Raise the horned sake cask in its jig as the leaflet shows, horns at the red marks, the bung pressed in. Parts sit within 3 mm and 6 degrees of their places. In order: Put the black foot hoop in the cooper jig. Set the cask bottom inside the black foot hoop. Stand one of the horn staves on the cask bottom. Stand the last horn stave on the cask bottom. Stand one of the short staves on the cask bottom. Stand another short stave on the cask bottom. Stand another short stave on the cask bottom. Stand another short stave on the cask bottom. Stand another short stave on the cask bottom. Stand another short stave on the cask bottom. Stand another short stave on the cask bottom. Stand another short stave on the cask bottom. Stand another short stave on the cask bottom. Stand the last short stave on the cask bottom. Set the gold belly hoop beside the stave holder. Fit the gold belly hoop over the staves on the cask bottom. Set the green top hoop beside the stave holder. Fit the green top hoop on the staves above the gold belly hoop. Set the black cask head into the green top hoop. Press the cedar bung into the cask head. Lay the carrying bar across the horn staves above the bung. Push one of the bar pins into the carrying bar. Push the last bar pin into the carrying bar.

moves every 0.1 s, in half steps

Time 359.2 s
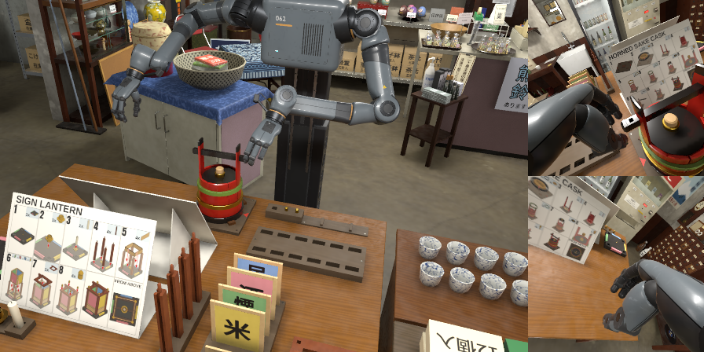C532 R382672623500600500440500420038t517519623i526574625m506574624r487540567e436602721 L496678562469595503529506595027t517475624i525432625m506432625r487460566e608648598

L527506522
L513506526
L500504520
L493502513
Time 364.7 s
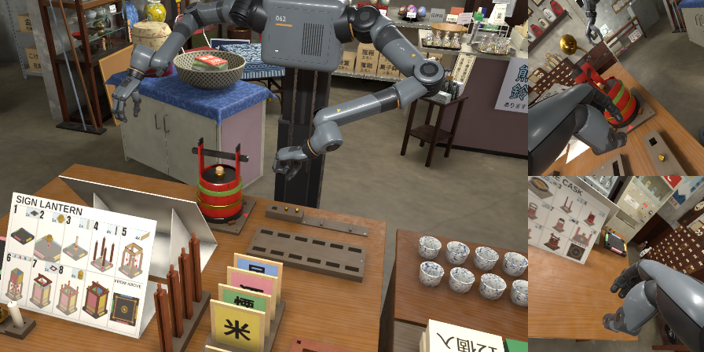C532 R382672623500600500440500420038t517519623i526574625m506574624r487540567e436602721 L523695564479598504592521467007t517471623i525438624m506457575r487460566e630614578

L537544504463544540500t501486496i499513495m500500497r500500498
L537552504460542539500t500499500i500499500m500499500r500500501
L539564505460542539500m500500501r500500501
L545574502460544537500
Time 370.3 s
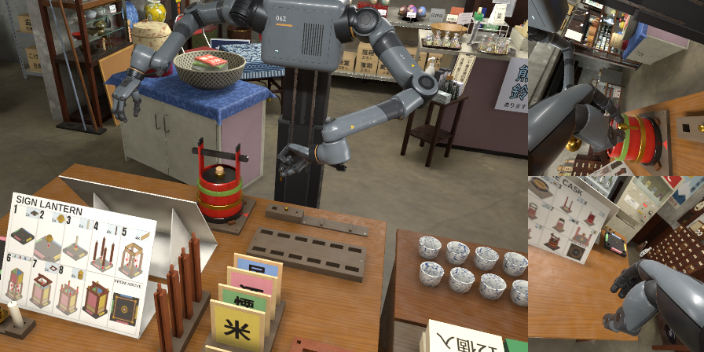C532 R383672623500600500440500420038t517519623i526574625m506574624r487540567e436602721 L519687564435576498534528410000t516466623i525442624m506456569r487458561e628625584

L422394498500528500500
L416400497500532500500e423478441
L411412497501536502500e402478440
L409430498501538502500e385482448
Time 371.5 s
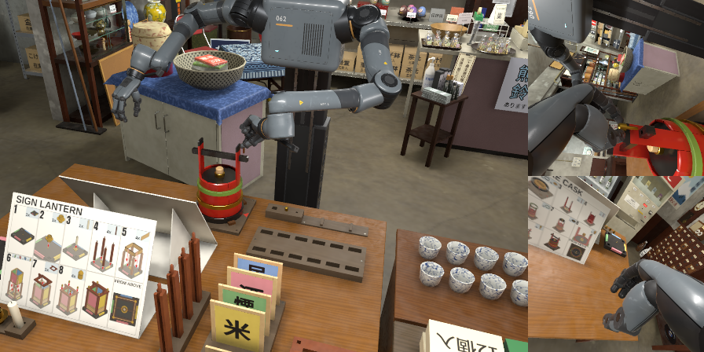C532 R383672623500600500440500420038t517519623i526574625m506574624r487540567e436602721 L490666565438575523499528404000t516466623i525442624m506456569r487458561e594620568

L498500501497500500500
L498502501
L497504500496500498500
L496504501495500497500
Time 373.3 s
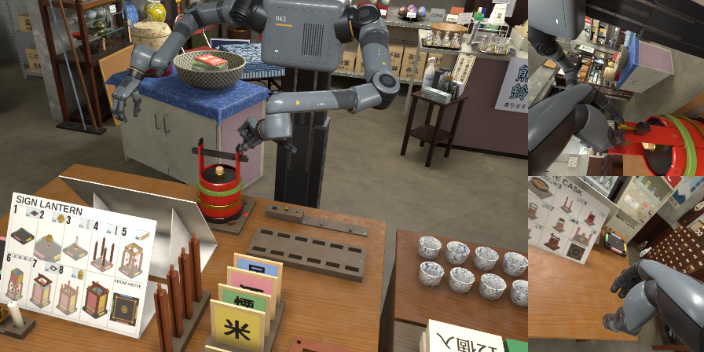C532 R383672623500600500440500420038t517519623i526574625m506574624r487540567e436602721 L488669565439577519499524403000t516466623i525442624m506456569r487458561e593620568

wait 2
L502502499
L502506499
L500510500
L500514500
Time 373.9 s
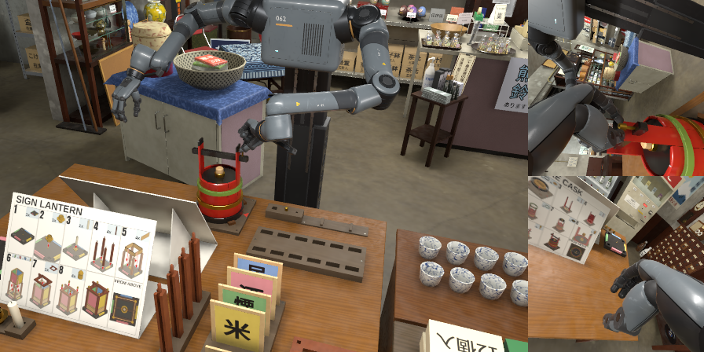C532 R383672623500600500440500420038t517519623i526574625m506574624r487540567e436602721 L488670565439577519500524403000t516466623i525442624m506456569r487458561e592621568

L500516500
L500516500
L500512500
L501508502
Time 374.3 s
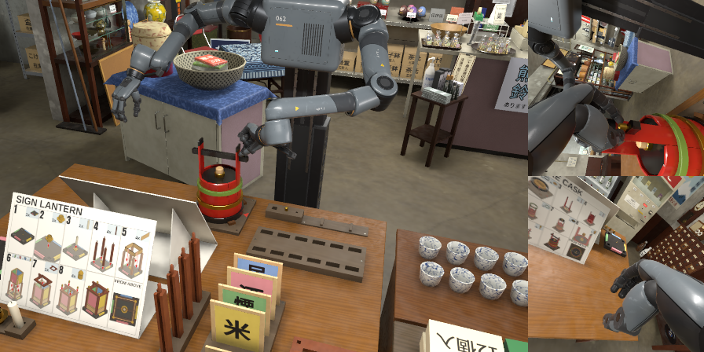C532 R383672623500600500440500420038t517519623i526574625m506574624r487540567e436602721 L488673565439577519500524403000t516466623i525442624m506456569r487458561e592622569

hold
hold
hold
Lt501498500i500501500
Lt500501500i500501500
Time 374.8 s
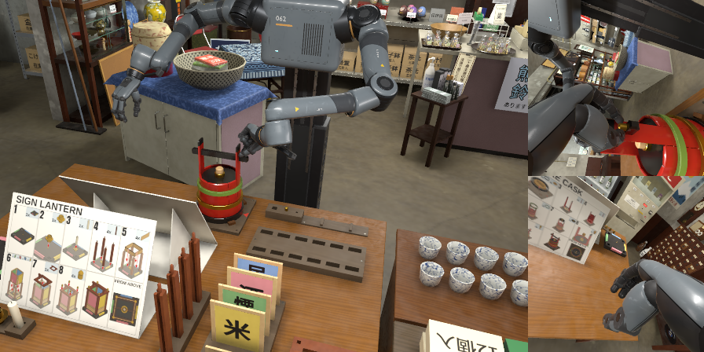C532 R383672623500600500440500420038t517519623i526574625m506574624r487540567e436602721 L488674565439577519500524403000t516466623i525441625m506456569r487458561e592623569

Li500499500
L500500500t500502500i500498500
Lt500502500i500497500
hold
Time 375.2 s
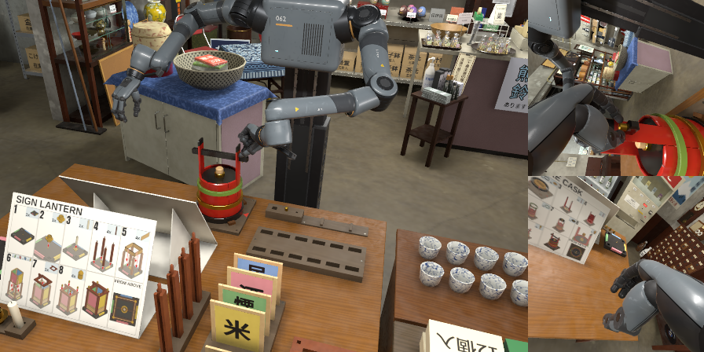C532 R383672623500600500440500420038t517519623i526574625m506574624r487540567e436602721 L488674565439577519500524403004t515468623i525439625m506456569r487458561e592623569

Li500498500m500500502r500501502
Lt501501500m500500504r500501504
Lt501502500i500499500m500500504r500501504
Li500499500m500500503r500500503
Lm500500502r500500502
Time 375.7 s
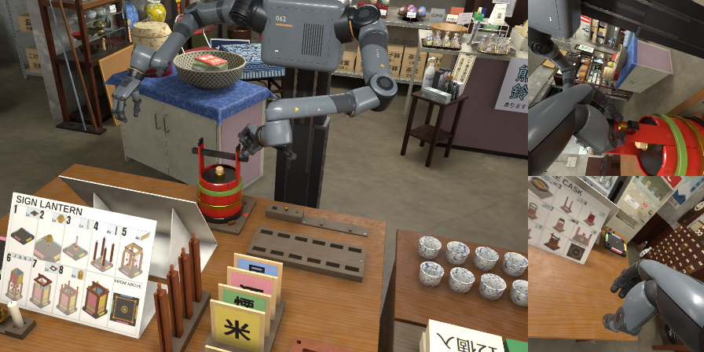C532 R383672623500600500440500420038t517519623i526574625m506574624r487540567e436602721 L488674565439577519500524403007t516470623i525437625m506456574r487460566e592623569

hold
Lm500500501
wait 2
Rt500497501i500505501m500496498
Rt500487502i501515502m500483488
Rt500476501i502522501m500471469
Rt500474498i502525498m500476459
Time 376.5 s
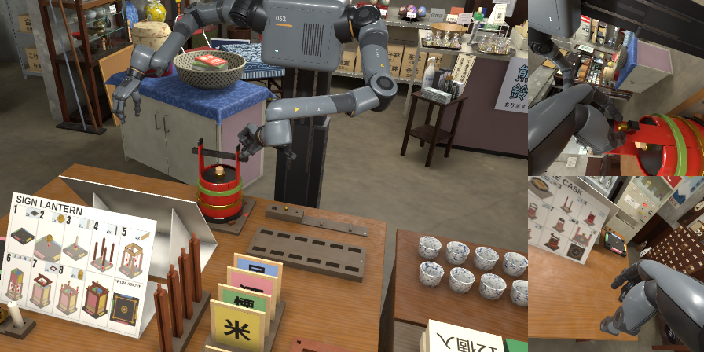C532 R383672623500600500440500420048t517507625i527588627m506557611r487540567e436602721 L488674565439577519500524403007t516470623i525437625m506456575r487460566e592623569

Rt501480497i502518497m500487465
Rt500489497
Rm500499492
Rm500500497
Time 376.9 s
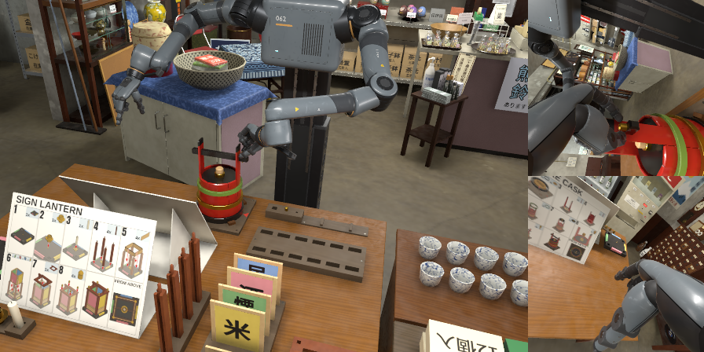C532 R383672623500600500440500420070t517488622i529606624m506544576r487540567e436602721 L488674565439577519500524403007t516470623i525437625m506456575r487460566e592623569

hold
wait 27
R503502500t500503501i500499500 L502498499
R514510499t500513502i499494502 L506492498
R534522498503500500500t500518502i499489501 L515482496
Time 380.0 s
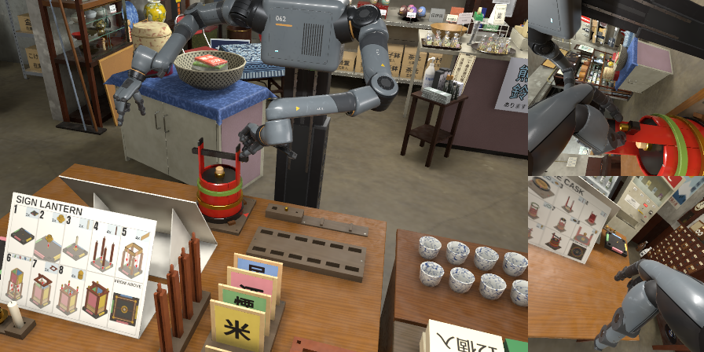C532 R385674623500600500440500420062t517494623i529603625m506544575r487540567e436602721 L489673565439577519499524403007t516470623i525437625m506456575r487460566e592622569

R566542496507498499500t500515501i498485501 L531468491e532480492
R592554494513496500500t500511500 L548456483500492497500
R612558493523494500500t500511500i499490500 L565458472496470488500
R621554489532492498500t500514500i499489500 L578466466495448481500
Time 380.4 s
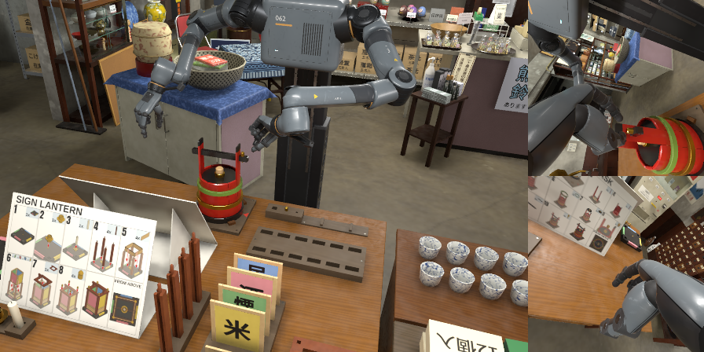C532 R405686622501599514442512419038t517510624i527587625m506544575r487540567e438609721 L500665560442581508516521404007t516470623i525437625m506456575r487460566e605617568

R627548486540490496500t500514500i499489500 L587478459496438475500
R627540486545490495500i499490500 L588488453497436474500e607444525
R624534483545490495500t500507500i499488500 L586496450499434476500e595438530
R625528481542490495500t500506500i499487500 L584502449501434476500e579442532
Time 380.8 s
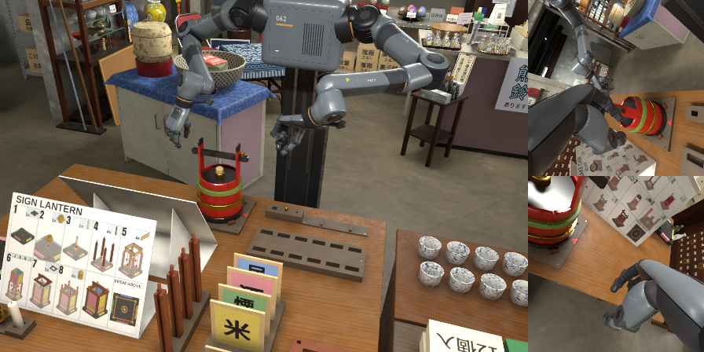C532 R433694619501590544449538423019t517523624i526572625m506544575r487540567e430617706 L520662549460590482563512423007t516470623i525437625m506456575r487460566e628606573

R628522478535490496500t500498499i500496499 L584506449504434479500e566448535
R631518476528492496500t501510498i499489497m500500499r500500499 L583508450506432482500e556450535
R632514470516490500500t500501500i500496500m500499500r500501500 L583508450507430487500
R632512467504486502500t500503500m500500501r500500501 L581510451510430490500
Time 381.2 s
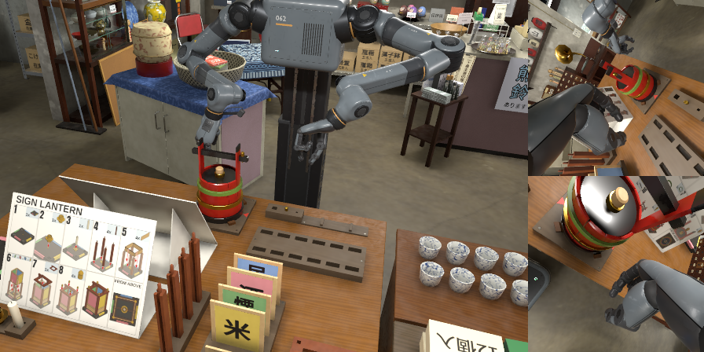C532 R461697614497581558455551427009t517528623i525563624m506544575r487541566e432634687 L539664537484595472594505465007t516470623i525437625m506456575r487460566e641595581

R631512463491480507500i500502500m500500501r500500501 L580510452511432491500
R629514457478474515500t501515496i499487495m500500498r500500498 L577512452511432494500
R625516452466468519500t500501500i500501500m500500499r500500499 L578512451512430499500
R623518449457468523500t500504499i500497499 L580512450514430502500
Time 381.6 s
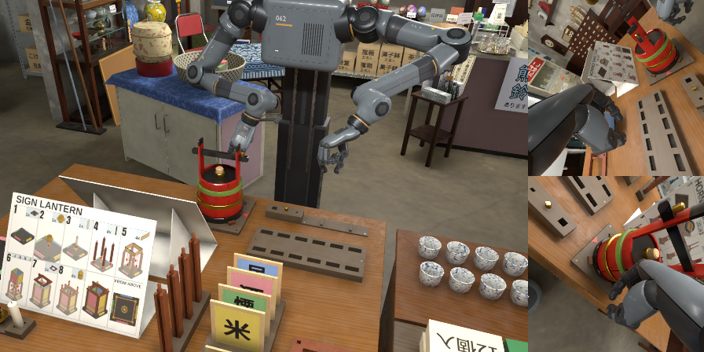C532 R488701603475588540467531411001t517534622i525559623m506544574r487541566e443646672 L556667526500597477599504517007t516470623i525437625m506456575r487460566e648590588

R618524443453470527500t501509497i500491497m500500498r500500498 L583512450515430503500
R613530436451470531500t499497501i500503501m500500501r500500501e566532422 L584512451514430504500
R607538428454472532500e575526418 L589512448515430506500
R599544422457476529500t499491503e588520421 L593512447515432509500
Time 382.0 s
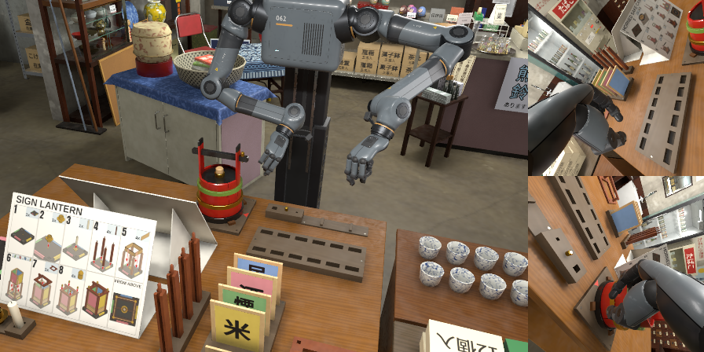C532 R511707587449586501484491402004t517532623i525561624m506544575r487540567e458654656 L575669516504599491577503564007t516470623i525437625m506456575r487460566e652590594

R588552415464482526500e596512424 L599512448515434509500
R578556415473484521500 L597510452512440509500
R560558427484488515500 L576506463508458507500
R539556446492492509500 L549504479502478503500
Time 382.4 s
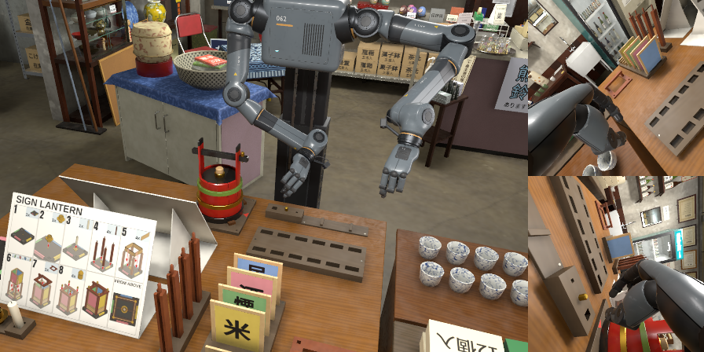C532 R527718570437575480498472404008t517529624i525563624m506544575r487540567e480655641 L594671507500600500548500588007t516470623i525437625m506456575r487460566e653589597

R516546472 L523500490500490500500
R499534493
R493520501
L498498501500500500500
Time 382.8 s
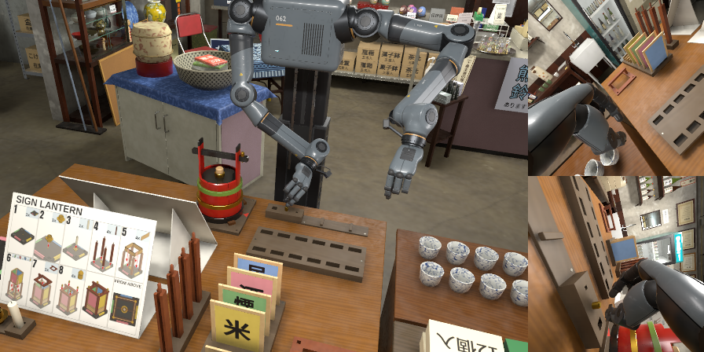C532 R528723567437575479499472404008t517529624i525563624m506544575r487540567e486654639 L595671506500600499546500589007t516470623i525437625m506456575r487460566e654589597

L500500500
hold
hold
hold
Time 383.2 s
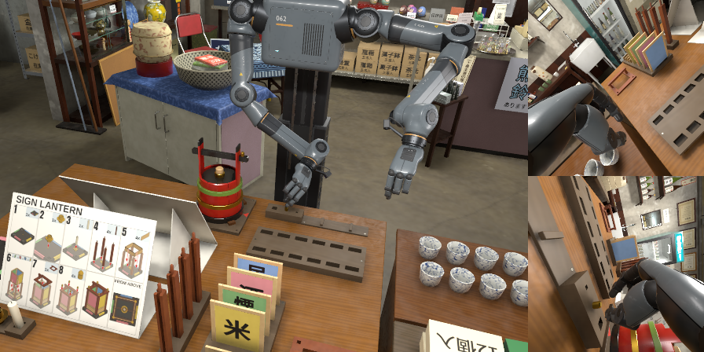C532 R528723567437575479498472404008t517529624i525563624m506544575r487540567e486654639 L596672506500600500546500589007t516470623i525437625m506456575r487460566e654589597

R498502501
R500502503 L498500504
L500500503
hold
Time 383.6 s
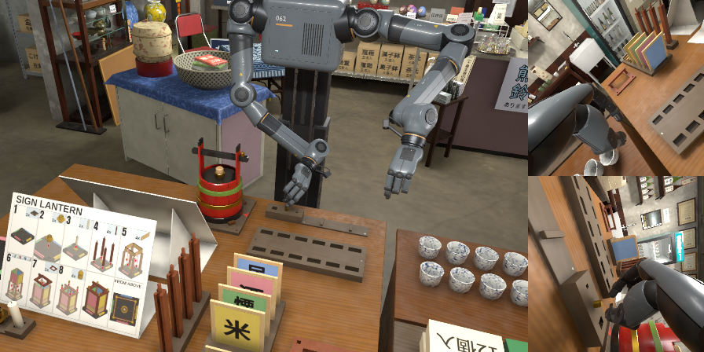C532 R528724568437575479498472404008t517529624i525563624m506544575r487540567e486655640 L595671506500600500546500589007t516470623i525437625m506456575r487460566e654589597

hold
hold
R500504500
R500510500
R501518502
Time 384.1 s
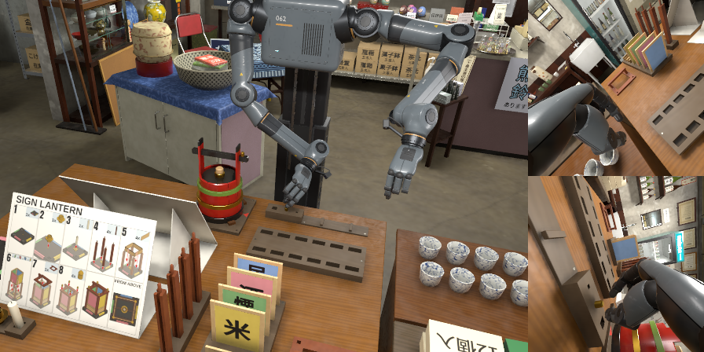C532 R528725568437575479498472404008t517529624i525563624m506544575r487540567e487655640 L595671506500600500546500589007t516470623i525437625m506456575r487460566e654589597

R501524502
R501520502500498500500
R501514502
hold
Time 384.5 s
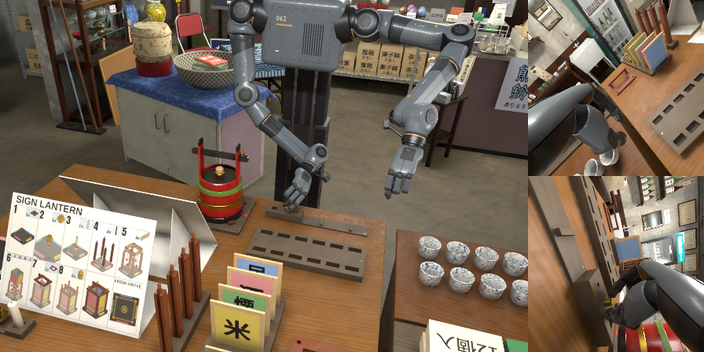C532 R528729568437575479499472404007t516529624i525563624m506544575r487540567e489655640 L595671506500600500546500589007t516470623i525437625m506456575r487460566e654589597

hold
Rt502503500i500499500
Rt502505500i500497500
Ri500496500
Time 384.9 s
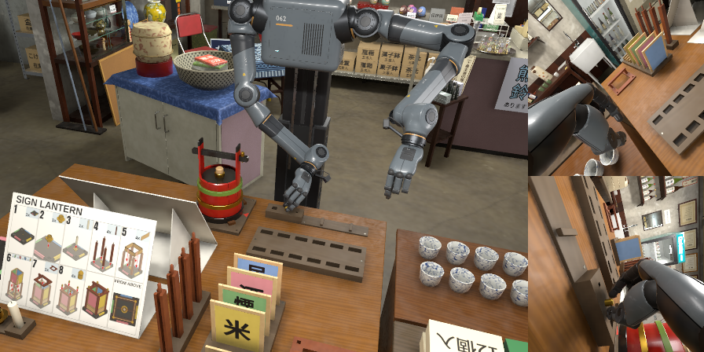C532 R528729568438575479499472404003t516533623i525561625m506544575r487540567e490655640 L595671506500600500546500589007t516470623i525437625m506456575r487460566e654589597

Rt501505500
Rt501504500i500496500
Rt501500500i500499500
Rt502503499i500496499m500500499r500500499
Rt502506497i500493497m500500497r500500497
